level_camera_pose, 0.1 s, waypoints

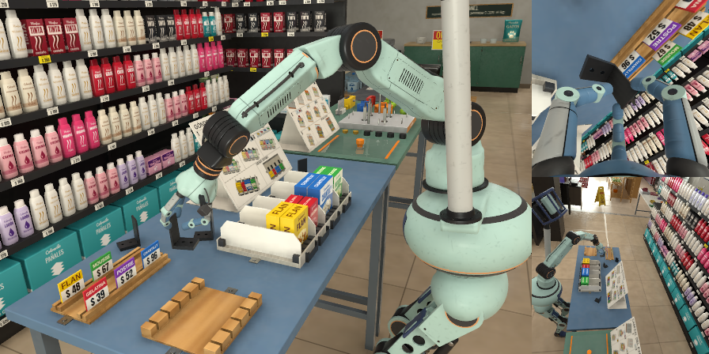R -218 443 924, -52 84 15, -83 -54 14, 34, tips 0 -21 143, 26 10 145, -25 9 145. Base. Camera 565, -1 35 94, 100 3 0
R445611481448584515417446514034t500500500i500500500m500500500 B500500500

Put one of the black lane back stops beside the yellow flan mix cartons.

R454604485466593509410470468020i488498496m511498496 B500501500
